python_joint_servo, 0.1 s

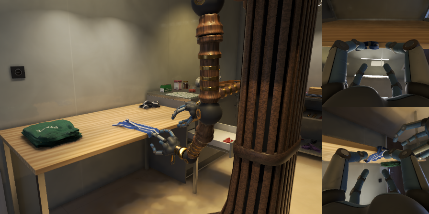R joints -92 -50 37 114 -13 -30 9, 533 -131 879, 67 42 -61, -1 83 56, 70, tips 0 -44 179, 45 0 179, 0 45 179, -45 0 179. L joints 6 -7 -37 49 33 60 -71, 553 46 784, 99 -5 11, 11 70 -70, 87, tips 0 54 179, 53 0 179, 0 -53 179, -53 0 179. Torso joints 549. Base. Camera -447 1040 1319, 68 -70 -22, -72 -70 0
right.servo_j([-1.612, -0.866, 0.645, 1.983, -0.235, -0.527, 0.153])
right.gripper.move(0.070)
right.move_thumb(0.000, -0.044, 0.179)
right.move_index(0.045, 0.000, 0.179)
right.move_middle(0.000, 0.045, 0.179)
right.move_ring(-0.045, 0.000, 0.179)
left.servo_j([0.098, -0.113, -0.654, 0.858, 0.577, 1.048, -1.239])
left.gripper.move(0.087)
left.move_thumb(0.000, 0.054, 0.179)
left.move_index(0.053, 0.000, 0.179)
left.move_middle(0.000, -0.053, 0.179)
left.move_ring(-0.053, 0.000, 0.179)
torso.move(0.549)
base.move(0.000, 0.000, 0.000)

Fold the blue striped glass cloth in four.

right.servo_j([-1.611, -0.866, 0.644, 1.984, -0.235, -0.526, 0.153])
right.move_index(0.044, 0.000, 0.179)
right.move_middle(0.000, 0.044, 0.179)
right.move_ring(-0.044, 0.000, 0.179)
left.servo_j([0.076, -0.022, -0.787, 0.769, 0.771, 1.128, -1.298])
left.gripper.move(0.089)
left.move_index(0.055, 0.000, 0.179)
left.move_middle(0.000, -0.054, 0.178)
left.move_ring(-0.054, 0.000, 0.179)
